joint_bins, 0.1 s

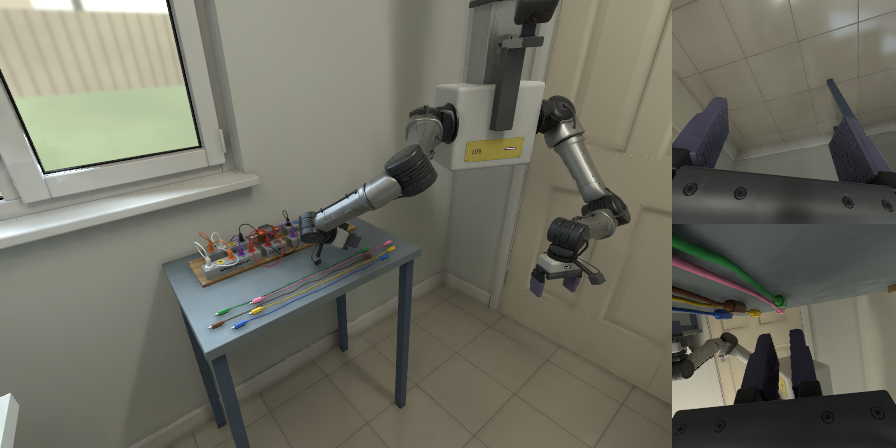R joints 86 23 125 95 -127 -97 -44, 197 -517 856, -35 78 -53, -91 -41 0, 14. L joints 40 13 -62 95 41 -102 64, 449 7 765, 0 0 -100, 0 -100 0, 94. Torso joints 312. Base. Camera 1133 -692 1371, -90 12 -43, 15 99 -5

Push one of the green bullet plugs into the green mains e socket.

125 126 131 130 130 132 126 35 128 128 128 128 128 128 128 255 128 128 128 128
